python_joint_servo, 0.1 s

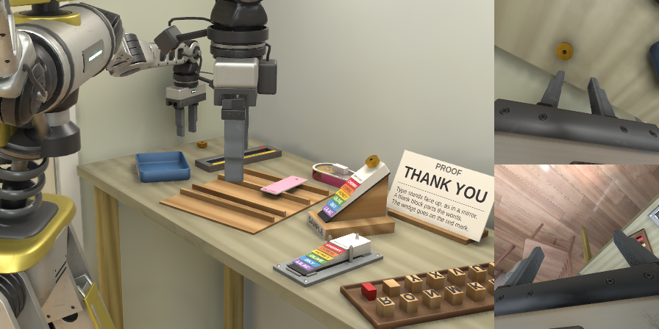R joints -13 132 23 114 -51 79 -148, 360 -295 330, 0 0 -100, -3 100 0, 110. L joints 163 111 -140 32 -119 84 -96, 136 775 51, 0 1 -100, -50 -87 0, 38. Torso joints 435. Base. Camera 434 -1161 608, -7 95 -32, 100 7 1
right.servo_j([-0.231, 2.297, 0.402, 1.993, -0.887, 1.372, -2.585])
right.gripper.move(0.110)
left.servo_j([2.839, 1.929, -2.442, 0.566, -2.070, 1.470, -1.681])
left.gripper.move(0.038)
torso.move(0.435)
base.move(0.000, 0.000, 0.000)

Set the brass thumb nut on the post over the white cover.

right.servo_j([-0.215, 2.285, 0.389, 2.001, -0.893, 1.378, -2.576])
left.servo_j([2.874, 1.930, -2.483, 0.585, -2.067, 1.472, -1.679])
base.move(0.005, 0.000, 0.014)
